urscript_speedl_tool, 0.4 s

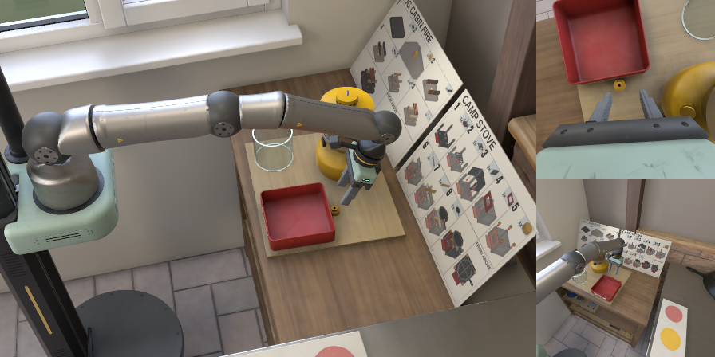R 122 1336 1161, -37 93 -2, -6 0 100, 50. Base. Camera 2209, -4 74 67, 100 5 0

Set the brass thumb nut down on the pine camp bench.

speedl(in_tool([0.001, 0.001, 0.006, 0.00, 0.00, 0.00]), a=5)
rq_move(139)
set_base([0.000, 0.000, 0.000])
